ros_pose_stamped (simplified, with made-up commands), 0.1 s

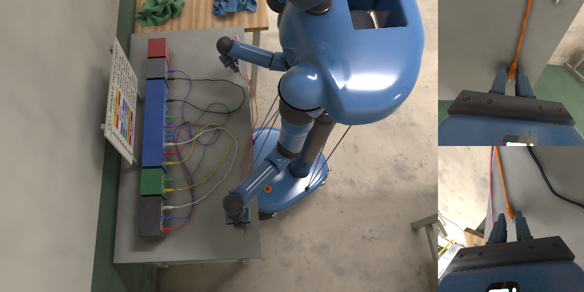R 252 -340 889, -17 -23 -96, 84 47 -26, 22. L 265 452 867, -12 16 -98, -99 1 12, 23. Base. Camera 276 700 2343, 4 -38 -92, -100 4 -6
right_pose: {position: {x: 0.2517, y: -0.3403, z: 0.8888}, orientation: {x: -0.493, y: -0.858, z: 0.144, w: 0.016}}
right_gripper: {position: 0.0224}
left_pose: {position: {x: 0.2648, y: 0.4519, z: 0.8675}, orientation: {x: -0.698, y: 0.709, z: 0.101, w: 0.015}}
left_gripper: {position: 0.0225}
base: {forward: 0.0000, left: 0.0000, turn_left: 0.000}

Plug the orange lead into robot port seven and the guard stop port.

right_pose: {position: {x: 0.2477, y: -0.3413, z: 0.8734}, orientation: {x: -0.490, y: -0.860, z: 0.144, w: 0.017}}
left_pose: {position: {x: 0.2646, y: 0.4512, z: 0.8663}, orientation: {x: -0.698, y: 0.709, z: 0.101, w: 0.015}}
